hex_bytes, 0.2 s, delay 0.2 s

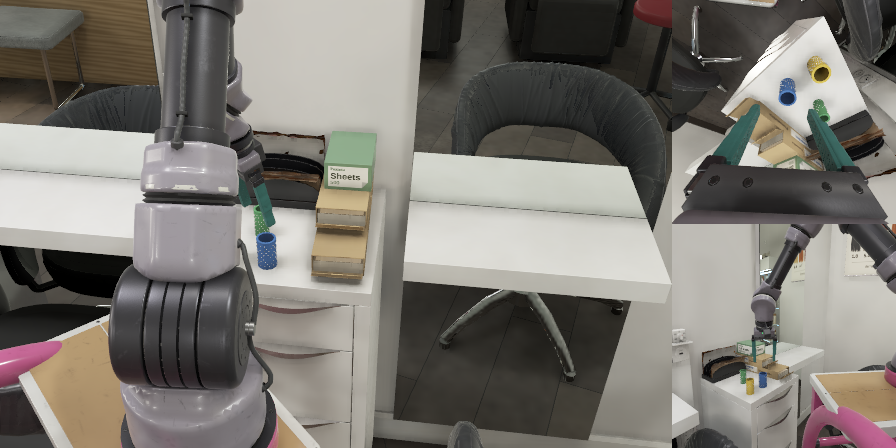R -138 738 1102, 19 97 14, -61 1 80, 70. Camera 875, 0 57 82, 100 -1 0

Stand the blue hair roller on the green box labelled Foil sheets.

81480D85C8077E17FF200
